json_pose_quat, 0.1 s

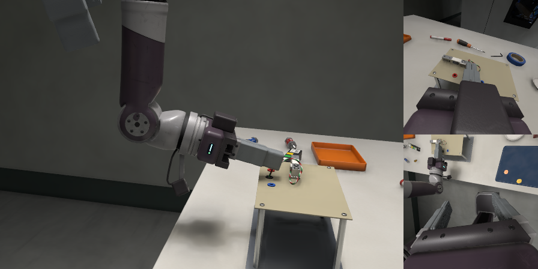R 313 -96 347, 28 33 -90, 15 -94 -30, 94. L 559 167 132, 97 -5 -24, -5 -100 0, 0. Camera 407 -518 351, 5 96 -26, 100 -3 5
{"right": {"position": [0.313, -0.096, 0.347], "rotation": [0.164, -0.974, -0.051, -0.150], "gripper": 0.094}, "left": {"position": [0.559, 0.167, 0.132], "rotation": [0.016, 0.787, -0.017, 0.616], "gripper": 0.000}}

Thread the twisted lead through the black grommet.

{"right": {"rotation": [0.164, -0.974, -0.051, -0.151]}, "left": {"position": [0.557, 0.166, 0.125], "rotation": [0.016, 0.786, -0.016, 0.617]}}
